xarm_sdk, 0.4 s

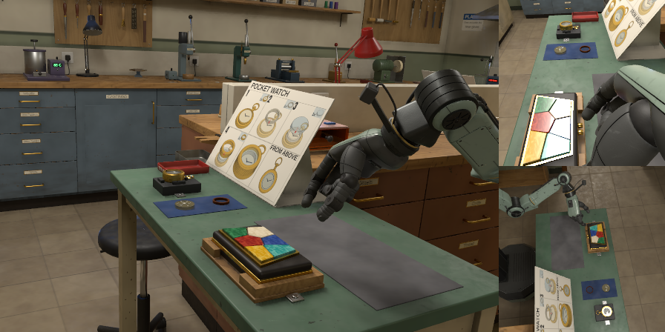R 678 -45 134, 56 -9 -82, -33 -93 -13, 47, tips 20 11 147, 19 101 148, 8 52 89, -14 48 80. Base. Camera 1174 583 404, -48 -84 -26, -87 49 6
arm.set_servo_cartesian([677.7, -45.2, 134.5, -171.1, -33.7, -24.6])
arm.set_gripper_position(345)
arm.move_thumb(19.6, 10.7, 147.2)
arm.move_index(19.4, 100.5, 148.2)
arm.move_middle(8.1, 52.5, 89.1)
arm.move_ring(-13.6, 48.4, 79.6)
base.move(0.0, 0.0, 0.0)

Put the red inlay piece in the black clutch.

arm.set_servo_cartesian([634.9, -2.7, 147.7, -151.7, -47.4, -45.3])
arm.set_gripper_position(340)
arm.move_thumb(19.7, 10.8, 146.9)
arm.move_index(19.1, 100.4, 147.8)
arm.move_middle(8.1, 52.5, 89.2)
arm.move_ring(-13.6, 48.4, 79.8)
base.move(0.2, 0.0, 0.0)
